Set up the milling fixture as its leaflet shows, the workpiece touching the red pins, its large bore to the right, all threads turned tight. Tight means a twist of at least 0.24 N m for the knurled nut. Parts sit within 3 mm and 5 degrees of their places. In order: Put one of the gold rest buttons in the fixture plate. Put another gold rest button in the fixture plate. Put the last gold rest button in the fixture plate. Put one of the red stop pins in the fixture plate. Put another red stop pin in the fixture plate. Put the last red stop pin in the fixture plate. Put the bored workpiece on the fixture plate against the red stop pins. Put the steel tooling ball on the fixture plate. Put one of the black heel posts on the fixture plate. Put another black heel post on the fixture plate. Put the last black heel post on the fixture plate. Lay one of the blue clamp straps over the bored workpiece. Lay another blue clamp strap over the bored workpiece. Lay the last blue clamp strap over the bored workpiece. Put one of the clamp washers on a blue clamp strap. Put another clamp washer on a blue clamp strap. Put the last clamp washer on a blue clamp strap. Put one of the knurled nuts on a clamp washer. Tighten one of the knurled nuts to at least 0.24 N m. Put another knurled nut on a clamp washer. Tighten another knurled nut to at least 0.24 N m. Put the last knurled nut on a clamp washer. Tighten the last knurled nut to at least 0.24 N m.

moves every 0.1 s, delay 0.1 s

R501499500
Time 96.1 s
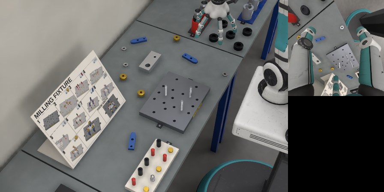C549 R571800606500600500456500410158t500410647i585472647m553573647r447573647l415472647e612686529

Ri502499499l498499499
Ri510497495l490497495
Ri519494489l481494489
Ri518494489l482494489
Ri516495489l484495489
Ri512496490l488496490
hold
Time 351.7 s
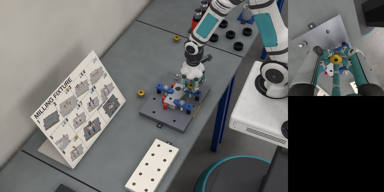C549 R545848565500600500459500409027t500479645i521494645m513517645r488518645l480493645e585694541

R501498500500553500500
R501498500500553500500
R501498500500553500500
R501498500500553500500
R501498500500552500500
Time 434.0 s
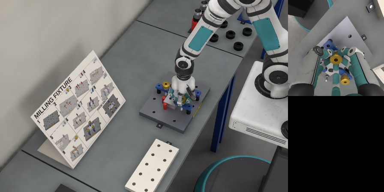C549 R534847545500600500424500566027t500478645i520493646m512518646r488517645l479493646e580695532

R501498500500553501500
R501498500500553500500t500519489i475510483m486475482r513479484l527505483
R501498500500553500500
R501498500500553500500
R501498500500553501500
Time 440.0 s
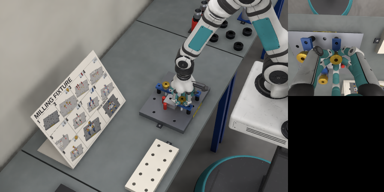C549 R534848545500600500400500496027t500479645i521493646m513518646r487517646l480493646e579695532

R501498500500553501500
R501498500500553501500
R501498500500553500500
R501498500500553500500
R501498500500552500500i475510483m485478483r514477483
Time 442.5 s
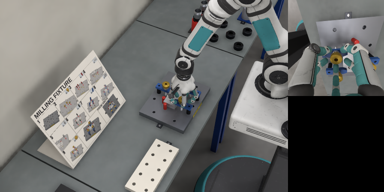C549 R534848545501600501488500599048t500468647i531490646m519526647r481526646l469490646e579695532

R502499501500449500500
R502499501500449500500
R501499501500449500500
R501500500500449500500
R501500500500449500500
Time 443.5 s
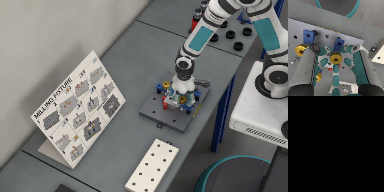C549 R534848545500600500411500454048t500468647i531490646m519526647r481526646l469490646e580695532

R501499500500449500500
R501499501500449500500
R501499501500450500500
R501499500500449500500t500503500i498500500m498497500r501499500l502500500
R502499500500448500500t500506500i495501500m496494500r503496500l506502500
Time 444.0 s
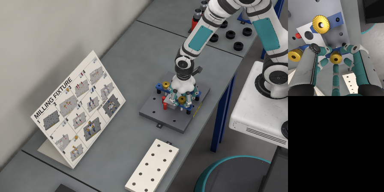C549 R534848545500600500486500401048t500468647i531490646m519526647r481526646l469490646e579695532

R502499501500447500500t500509500i492503500m494492500r505493500l509503500
R501499501500446500500t500505500i490503500m496495499r506492500l510503500
R501500501500455501500t500505500i496502500m496495499r503497500l505501500
R501500500500476501500t500504500i496501500r503496500l504501500
R501499500500493500500t500507497i491503496m494491496r505493496l509503496
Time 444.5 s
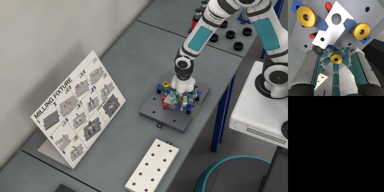C549 R534848545500600500573500431032t500476647i523493647m514520647r486519647l478493647e579695532

Rt500515492i480506489m488482488r512483489l520507488
Rt500518489i475507485m485477484r515480485l525509484
R502499500500508500500t500520488i473508482m483475481r516478482l527509481
R502498500500527500500t500520488i473509482m484475481r516478482l527509481
R502498500500543501500t500515491i479508487m487481486r512483488l521506487
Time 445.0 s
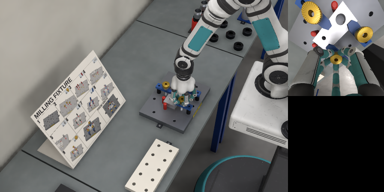C549 R534848545501600500574500432027t500478646i521493646m512518646r488517645l480494646e579695532

R502498501500549501500t500517490i478509486m486480485r512482487l523506486
R502498501500550500500t500519488i475510483m484477482r514479484l526507483
R501498500499550500500t500521487i472511480m483475480r516477481l529508480
R501498500500550500500t500522486i471511479m482474479r517476480l530508479
R502498500500550500500r517476481
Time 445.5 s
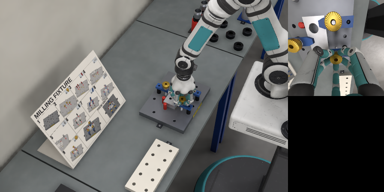C549 R534848545500600500495500400027t500478646i521493646m512518646r488517645l480494646e579695532

R502498500500550500500
R502498500500551500500
R501498500500550500500
R501498500500550501500
R502498500500548501500
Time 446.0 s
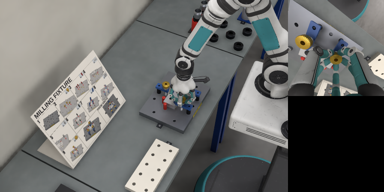C549 R534848545500600500416500445027t500478646i520493645m512518646r488517645l480494646e579695532

R501498500500542500500
R501498500500537500500
R501498500500535500500
R501498500500534500500
R501498500500534500500i472511480m483473479l530507479
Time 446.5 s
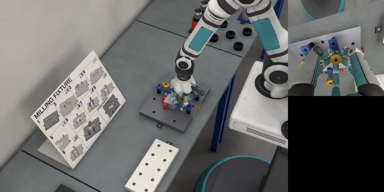C549 R534848545500600500402500520027t500479646i520493645m512518646r487517645l480494646e579695532

R501498500500534500500
R501498500500535501500
R501498500500535501500
R501498500500534500500
R501498500500534500500
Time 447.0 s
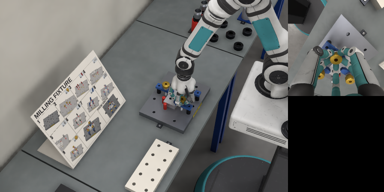C549 R534848545500600501434499575027t500479645i520493645m512518646r488517645l480494646e579695532

R501498500500535500500
R501498500500535500500
R501498500500534500500
R501498500500531501500t500522487i472513480m482473478r515475481l531505479
R501498500500523501500
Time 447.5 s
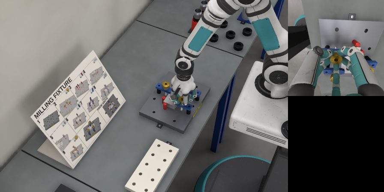C549 R534848545501600501492499600027t500479645i520492645m513517646r489518645l480495646e579695532

R501498500500515500500i472514479l531503479
R500498500500512500500
R500498500500512500500i473515480m479475478r513474481l531502480
R500498500500512500500
R500498500500512500500i473517479r512473481l531501479
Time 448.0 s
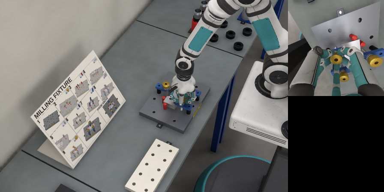C549 R534848545500600501523499597026t500479645i520491646m514517646r490518645l480495645e579695532

R500498500500512501500
R501499500500500500500
hold
Ri473517479m479475478r512473481l532500479
hold
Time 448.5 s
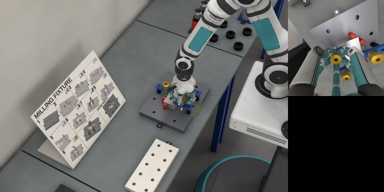C549 R534848545501600501530499595026t500479645i520492645m513517646r489517645l480495645e579695532

hold
R501499500499515501500
R501498500499530501500
R501498500500536501500i474518479m478476478r511472481
R501498500500536500500
R501498500500536500500i474521478m476477477r508470480l529504480
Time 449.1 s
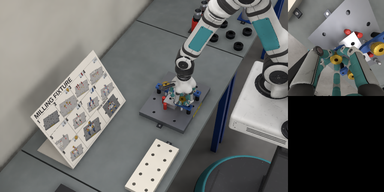C549 R534848545500600500560500580027t500479645i520490645m515516646r491519645l481492645e579695532

R501499500500499500500
Ri476523479m473479477r505468480
hold
R502499500l529507481
hold
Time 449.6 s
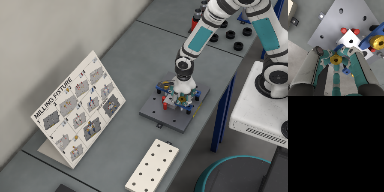C549 R534848545500600500568500573027t500479645i519492645m513517646r489519645l481491645e579695532

Rt500519489i475517481m480477480r511472481l526507483
Rt500509496i488507494m489489493r505487494l513503494
Rt500499500i500501500m499500500r500499500l501500500
Ri501500500m500501500r499500500l500499500
Rl500499499
Rt500500499i500501499m499500499r499500499l500499499
Rt500499499i501501499m500501499r498501499l499499499
Rt500495500i505500500m502505500r496503500l495499500
Rt500493501i507500501m503506500r494504501l493500501
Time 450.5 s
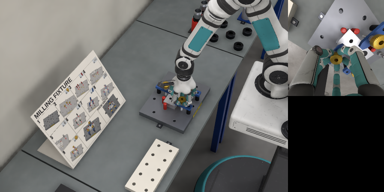C549 R534848545500600500569500573032t500477645i522490646m515519646r488521646l479490645e579695532

Ri507500501m502505500r496503501
Rt500497501i504500501m501502500l496501501
R501495501i501500500
R501489501t500499500i501500500m501501500r499501500l498500500
R502476500t500495500i504499500m503504500r497504500l495499500
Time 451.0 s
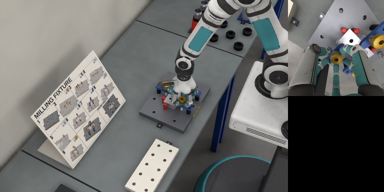C549 R534848545500600500569500573044t500470646i529490646m518524646r483524646l472490646e580695532

R503463500t500492500i508498500m505506500r495506500l492498500
R504453500t500489500i510497500m506508500r493508500l489497500
R506448499t500489500i511496500m507509500r492509500l488496500
R511448497t500489500i511496500m507509500r493510500l489496500
R518451496
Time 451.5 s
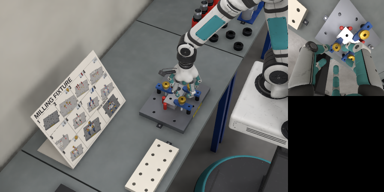C549 R535827545499600500569500573064t500459647i538488646m523532646r477532646l462488646e599687527

R522463495
R523478494i502500500
R517490495
R510496498
R504499500
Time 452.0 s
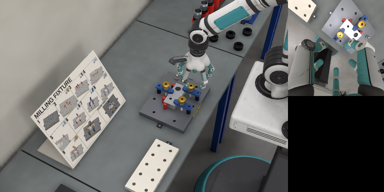C549 R545811542499600500569500573080t500452647i545485646m528538646r472539646l455485646e622685520

hold
hold
hold
hold
hold
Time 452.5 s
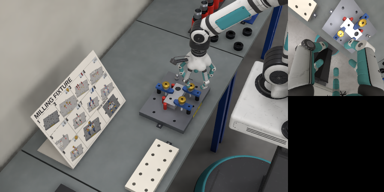C549 R546811541500600500569500573080t500452647i546485646m528538646r472539646l455485646e623685520

hold
hold
hold
hold
hold
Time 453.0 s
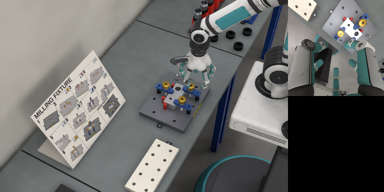C549 R546811541500600500569500573080t500452647i546485646m528538646r472539646l455485646e623685520

done
